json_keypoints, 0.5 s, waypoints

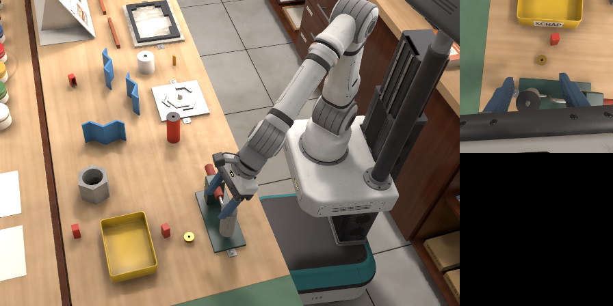R 471 331 161, 47 13 -87, 30 -95 2, 66. Camera 631 1062 1256, -15 -62 -77, -99 15 7
{"arm": {"points": [414.5, 315.4, 265.9, 458.2, 371.9, 160.3, 484.1, 289.9, 162.2]}}

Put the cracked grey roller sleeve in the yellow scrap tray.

{"arm": {"points": [332.5, 308.8, 231.5, 401.8, 373.0, 145.9, 424.8, 290.0, 145.6]}}
